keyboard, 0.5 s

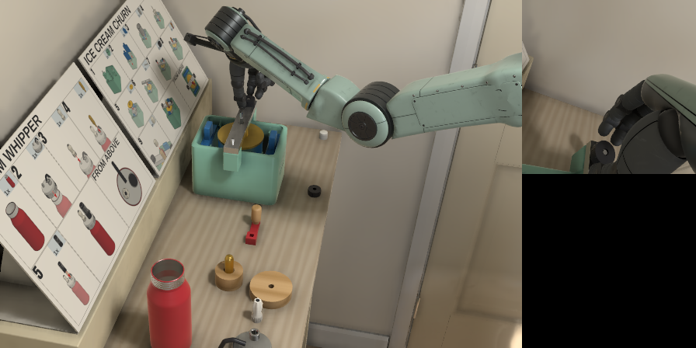R 6 875 1447, 1 100 3, 50 -3 87, 35, tips 20 28 149, 31 83 150, 8 82 150, -13 49 75. Camera 1068, 2 60 80, 100 -4 0

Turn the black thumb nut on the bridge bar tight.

> a1 f1 s1 q39 x1 ring 0 0 1
